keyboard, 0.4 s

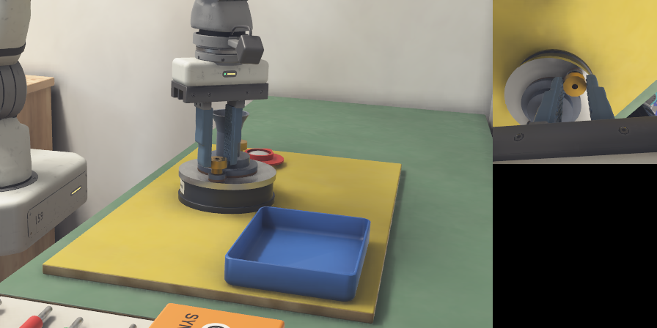R -26 241 905, 0 100 0, -88 0 -47, 25. Camera 325, 1 27 96, 100 -4 0

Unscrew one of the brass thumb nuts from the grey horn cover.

> r1 e30 z14
